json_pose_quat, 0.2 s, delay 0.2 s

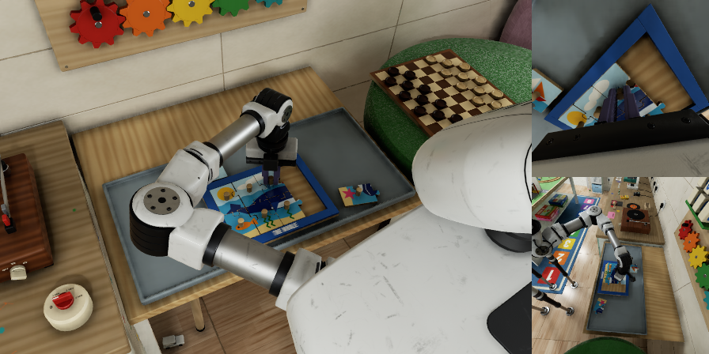R 691 -107 761, -1 0 -100, -61 -79 1, 12. Base. Camera 94 321 1635, 53 -37 -76, -55 -83 2
{"arm": {"position": [0.691, -0.107, 0.761], "rotation": [0.004, 0.946, -0.325, -0.004], "gripper": 0.012}, "base": [0.000, 0.000, 0.000]}

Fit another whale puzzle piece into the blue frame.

{"arm": {"gripper": 0.029}}
